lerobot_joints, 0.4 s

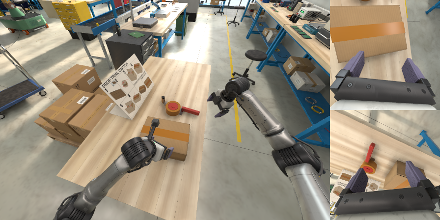R joints 52 45 -35 82 -114 95 107, 614 -379 198, 21 19 -96, -98 -4 -22, 94. L joints 40 13 -50 119 -143 92 26, 456 -43 196, 37 -49 -79, -70 -70 10, 94. Torso joints 360. Base. Head -12 50. Camera 235 -16 705, 63 -13 -77, -21 -98 0
{"right_j1.pos": 52.4, "right_j2.pos": 45.4, "right_j3.pos": -35.3, "right_j4.pos": 82.5, "right_j5.pos": -114.2, "right_j6.pos": 94.5, "right_j7.pos": 107.1, "right_grip.pos": 100, "left_j1.pos": 40.0, "left_j2.pos": 12.6, "left_j3.pos": -49.6, "left_j4.pos": 119.3, "left_j5.pos": -143.5, "left_j6.pos": 92.3, "left_j7.pos": 25.9, "left_grip.pos": 100, "t1.pos": 360.0, "forward.pos": 0.0, "left.pos": 0.0, "turn_left.pos": 0.0, "pan.pos": -12.0, "tilt.pos": 50.0}

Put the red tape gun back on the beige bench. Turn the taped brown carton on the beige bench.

{"right_j1.pos": 61.2, "right_j2.pos": 32.0, "right_j3.pos": -47.8, "right_j4.pos": 75.3, "right_j5.pos": -119.4, "right_j6.pos": 97.8, "right_j7.pos": 86.8, "right_grip.pos": 100, "left_j1.pos": 44.8, "left_j2.pos": 12.7, "left_j3.pos": -59.1, "left_j4.pos": 115.6, "left_j5.pos": -144.7, "left_j6.pos": 100.1, "left_j7.pos": 42.7, "left_grip.pos": 100, "t1.pos": 360.4, "forward.pos": 0.0, "left.pos": 0.0, "turn_left.pos": 0.0, "pan.pos": -12.1, "tilt.pos": 50.0}
